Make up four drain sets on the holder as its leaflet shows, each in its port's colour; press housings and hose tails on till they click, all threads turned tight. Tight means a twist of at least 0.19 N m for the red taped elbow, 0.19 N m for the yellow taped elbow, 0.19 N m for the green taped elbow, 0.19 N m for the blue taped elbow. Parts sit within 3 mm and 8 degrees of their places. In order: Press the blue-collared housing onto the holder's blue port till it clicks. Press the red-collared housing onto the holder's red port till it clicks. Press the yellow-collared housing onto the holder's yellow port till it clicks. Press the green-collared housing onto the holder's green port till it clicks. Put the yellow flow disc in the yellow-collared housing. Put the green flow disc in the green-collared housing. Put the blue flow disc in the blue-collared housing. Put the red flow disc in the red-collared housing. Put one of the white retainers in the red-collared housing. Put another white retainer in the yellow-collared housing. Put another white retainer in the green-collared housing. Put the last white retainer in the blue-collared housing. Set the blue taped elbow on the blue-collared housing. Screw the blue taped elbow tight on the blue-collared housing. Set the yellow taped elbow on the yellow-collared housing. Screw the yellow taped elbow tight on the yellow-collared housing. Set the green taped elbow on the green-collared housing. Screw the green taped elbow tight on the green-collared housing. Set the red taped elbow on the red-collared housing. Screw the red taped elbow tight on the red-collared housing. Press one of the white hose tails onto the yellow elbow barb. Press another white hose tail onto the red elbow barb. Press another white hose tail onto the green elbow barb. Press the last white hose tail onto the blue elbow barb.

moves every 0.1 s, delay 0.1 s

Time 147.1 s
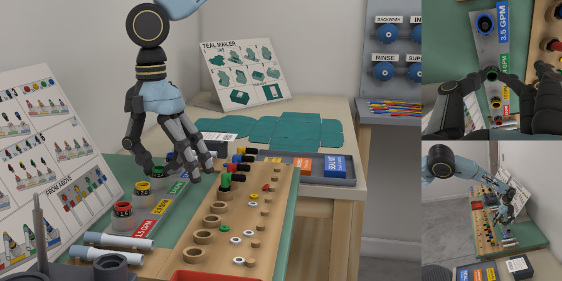C516 R474581487505600497592495462019t500478674i530596676m500520677r470595676e566446501

R501496499
hold
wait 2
Rt500516494m500474489
Rt500501500m500499500
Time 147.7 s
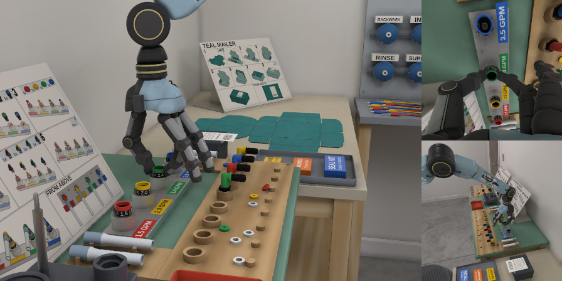C516 R474581487505600497592495462019t500477674i530596676m500520677r470595676e566446500

Rt500499500m500501500
hold
Rt500500499m500500499
Rt500500499
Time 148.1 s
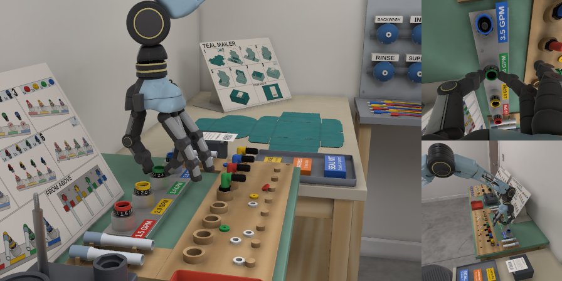C516 R474580487504600497592495462024t500475675i530596676m500522678r470595676e566445500

Rt500496499i500502499m500504499r500502499
Rt500494500i500515492m500507500r500515492
Rt500493501i500521487r500517491
Rt500496501i500520487r500516490
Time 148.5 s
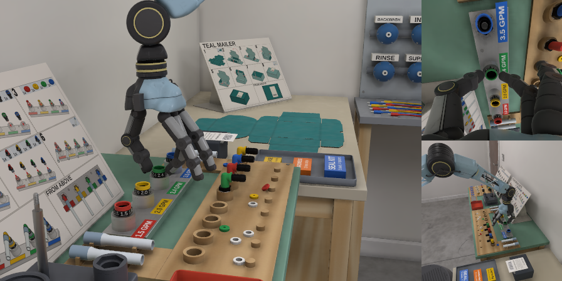C516 R474580486504600497592495462032t500471675i530604672m500527677r470603672e566445500

R500496500t500499501i500513490m500501501r500515489
R500490500i500509493r500513490
R504483499i500506495r500509494
R512480497r500505496
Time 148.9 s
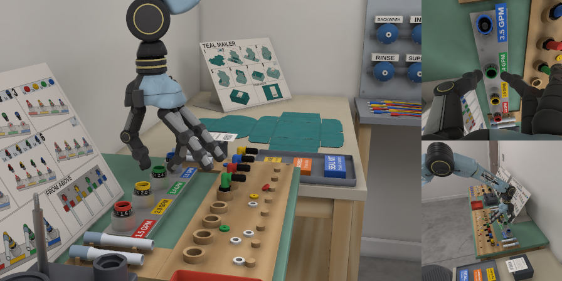C516 R474577486504600497592495462037t500469676i530622659m500529678r470621660e567444500

R521482495i500501499
R529489493i500501498
R529495492500500499500i500502498r500501499
R524499494i500503497
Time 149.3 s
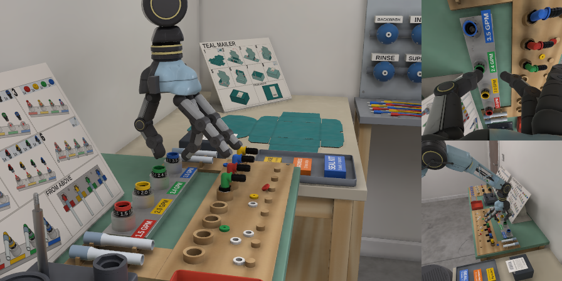C516 R484571484504600497592495462037t500469676i530622660m500529678r470624657e572435501

R515500496i500503497
R507500499i500505496
hold
Ri500503497
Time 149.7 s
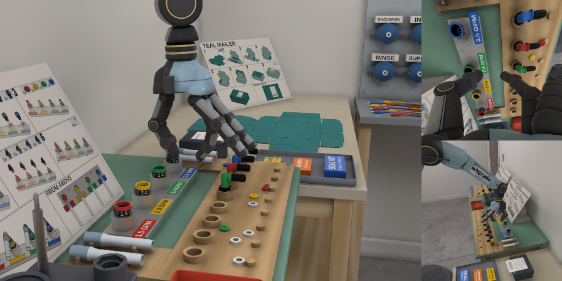C516 R489571483505600498592495462037t500469676i530623659m500529678r470625657e576430501

hold
Rt500497501m500503501
Rt500482505m500518504
Rt500460506m500540505
Rt500447501m500552500
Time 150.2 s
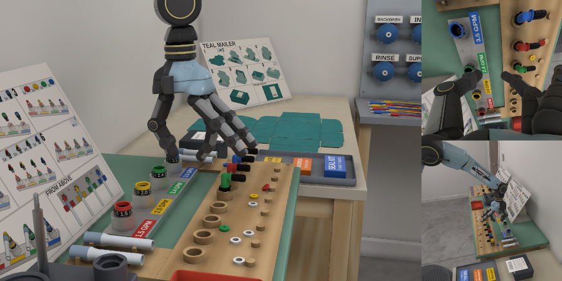C516 R489571483505600497592495462045t500465677i530625657m500534680r470625657e575430501

Rt500457496m500544495
Rt500475495
Rt500484495
Rt500491497
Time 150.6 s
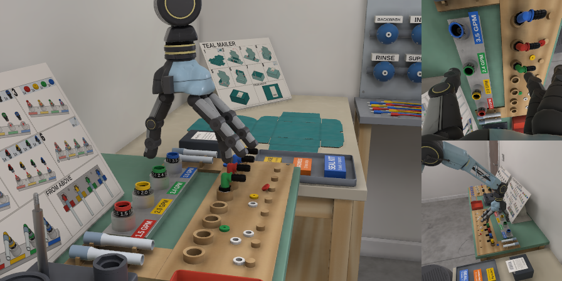C516 R489571483505600497592494462151t500414678i530625657m500588679r470625657e575430501

Rt500495498
R501500500500501500500t500503499m500497500
R502500499500502500500t500507499m500493500
R504500499500505500500t500509499m500490500
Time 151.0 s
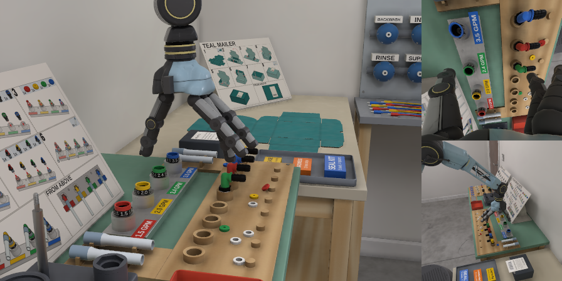C516 R489571483505600497592494461152t500410677i530625657m500588678r470625657e576430501

R506500498500507500500t500510500m500490500
R507500498500509500500t500510500m500490500
R508500498500510500500t500508500m500490500
R510500498500511500500t500507500m500489500
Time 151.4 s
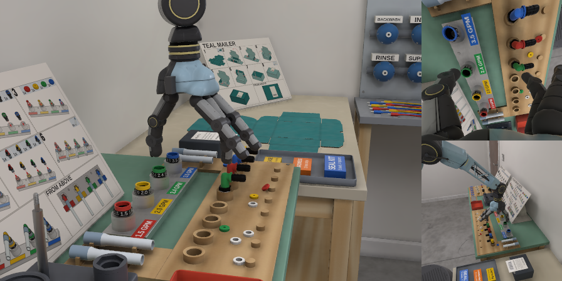C516 R491571482505600497588495454132t500420676i530625657m500576678r470625657e576429500

R510500498500512500500t500506500m500489500
R510500498500512500500t500506500m500489500
R509501498500511500500t500507500m500489500
R509500498500511500500t500508499m500489500
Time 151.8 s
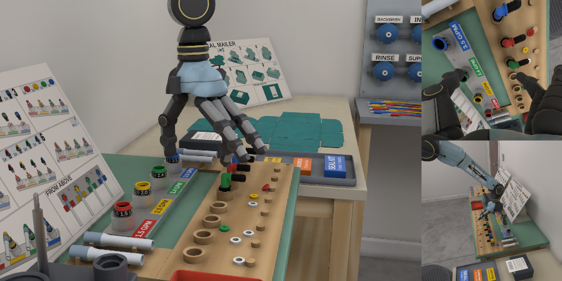C516 R495571482504600496580495440112t500428677i530625657m500563678r470625657e578425498

R510500497500511500500t500508499m500489500
R510500497500512500500t500509499m500488497
R510501497500512500500t500509500m500488492
R509500498500512500500t500509500m500489488
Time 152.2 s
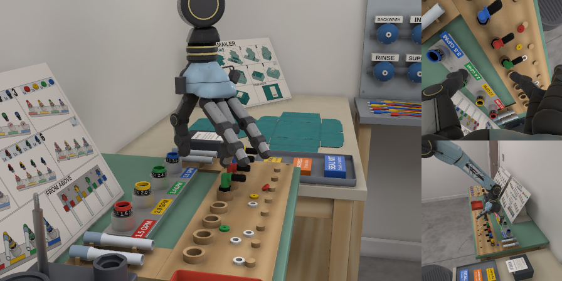C516 R499572481503600496569495428089t500437676i530625657m500549678r470625657e579422496

R510500498500511500500t500509500m500490485
R510500498500511499500t500509500m500490489
R510501497500511499500t500510496m500490494
R509501497500511500500t500511491m500490499
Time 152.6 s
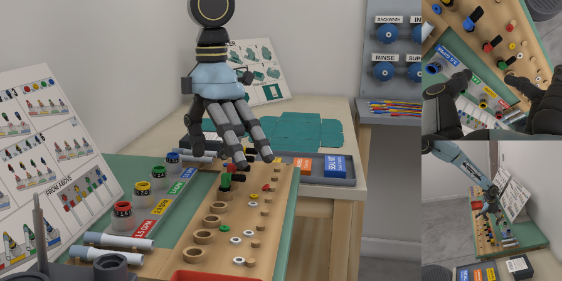C516 R503572480502600495556495417064t500447676i530625657m500534662r470625657e581419493

R510500498500511500500t500511486m500490500
R510500498500512500500t500511485m500495500
R509500497500512500500t500510490m500494500
R510501497500511500500t500508495
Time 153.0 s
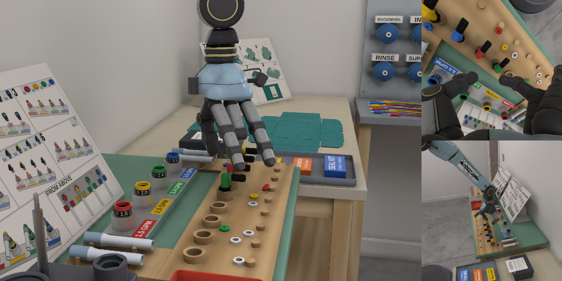C516 R506572479501600495541495409038t500462663i530625657m500523660r470625657e582416491

R510500498500511500500t500507499m500496500
R510500498500512500500t500506500
R510500497500512500500t500506501
R509500497500511500500t500506501
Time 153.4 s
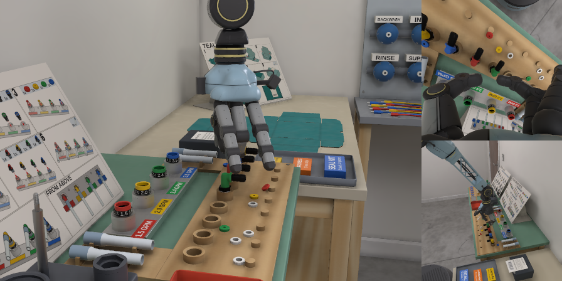C516 R510572478500600495526495403025t500470658i530625657m500519660r470625657e584414488

R510500498500511500500t500505500
R509501498500511500500t500505500
R510501497500512499500t500501499i500499501m500497499r500499501
R510501497500512499500t500504497i500494505m500492496r500495505
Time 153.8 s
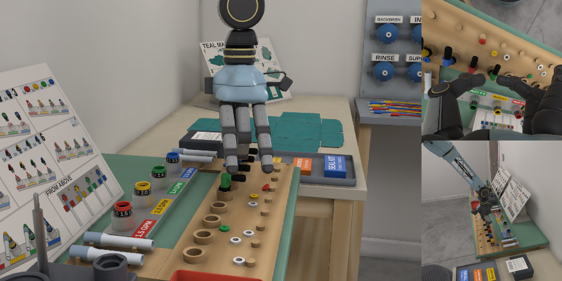C516 R514572477499600495509495401019t500476658i530625657m500519660r470625657e585411485

R510501498500511500500t500502500i500501500m500501500r500501500
R510502498500511500500m500503501r500501499
R510504497500511500500
R509509497500511500500r500502498
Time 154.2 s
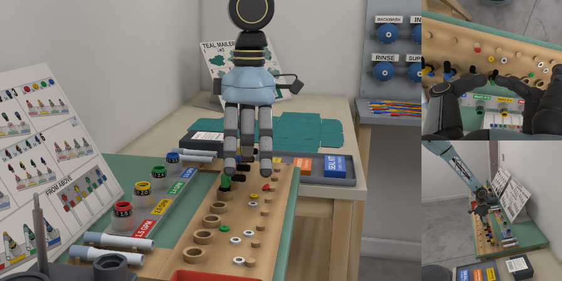C516 R518573476499600495493495400015t500479658i530623658m500517659r470623658e586409482

R509515498500510500500
R506521499500507500500
R503526499500504500500
R501525499
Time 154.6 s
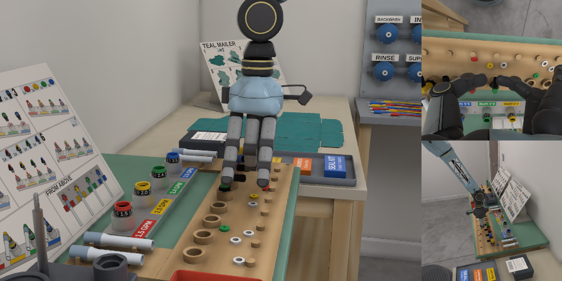C516 R522579475498600495479495402016t500479658i530625657m500519660r470623659e584411480

R500518500
R500509501
hold
hold
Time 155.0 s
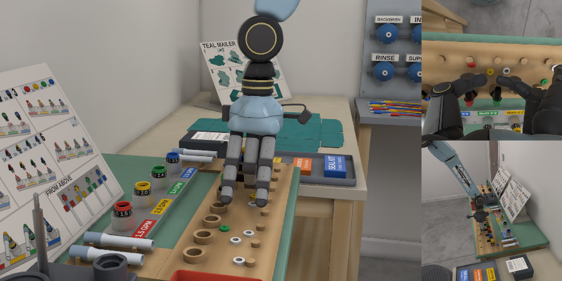C516 R522586475498600495478495403016t500479658i530625657m500519660r470623659e579416481

hold
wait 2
R500505500
R501510500500499499500
R501513500
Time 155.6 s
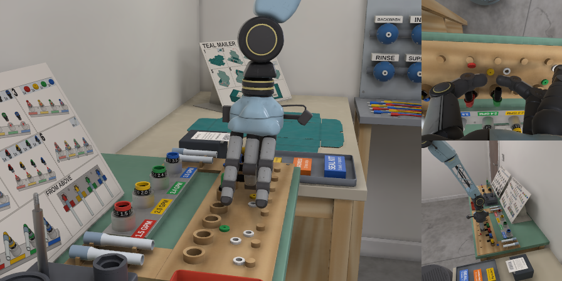C516 R522587475498600495478495403016t500479658i530625657m500519660r470623659e579416481

R500512501
R500509500
R500506500
hold
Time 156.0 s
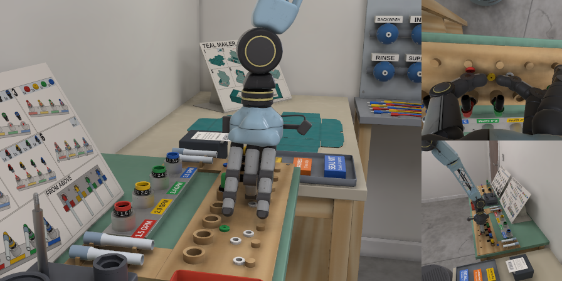C516 R522592475499600495479495402016t500479658i530625657m500519660r470623659e576420481

hold
R500500500
hold
Rt500502500m500498500r500502498
Rt500505500m500495500
Rt500505500
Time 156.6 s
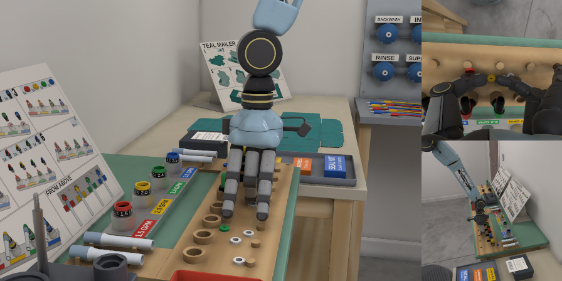C516 R522593475499600495479495402015t500480658i530625657m500518660r470622659e575420481

Rt500504500m500495500
Rt500499499m500499499
Rt500501498i500497503m500495497r500501499
R500500500t500502497i500493506m500494496r500496503
